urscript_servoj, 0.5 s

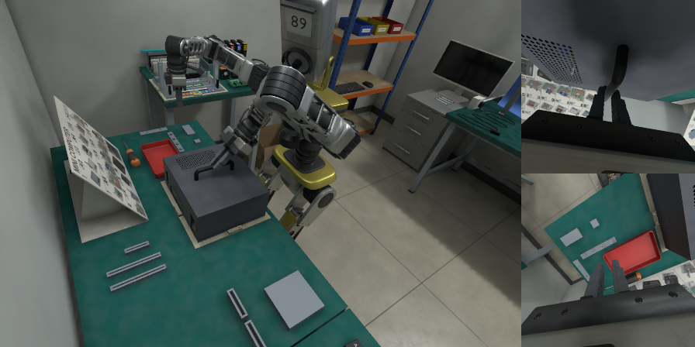R joints 106 78 -87 120 -77 105 -121, 339 -330 220, 0 0 -100, 25 97 0, 16. L joints 129 0 -116 135 68 -77 -41, 343 8 166, 70 1 -71, -1 100 0, 13. Torso joints 373. Base. Camera 677 675 777, -47 -60 -64, -84 52 13
servoj([1.8486, 1.3626, -1.5099, 2.0987, -1.3456, 1.8275, -2.1172]) # right
rq_move(218) # right
servoj([2.2521, -0.0071, -2.0176, 2.3512, 1.1852, -1.3354, -0.7089]) # left
rq_move(224) # left
set_torso([0.373])
set_base([0.000, 0.000, 0.0000])

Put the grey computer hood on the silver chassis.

servoj([1.8505, 1.3625, -1.5086, 2.0990, -1.3441, 1.8294, -2.1163]) # right
servoj([2.2624, -0.0026, -2.0040, 2.3564, 1.2003, -1.3396, -0.7136]) # left
rq_move(255) # left
set_base([0.000, 0.000, 0.0001])
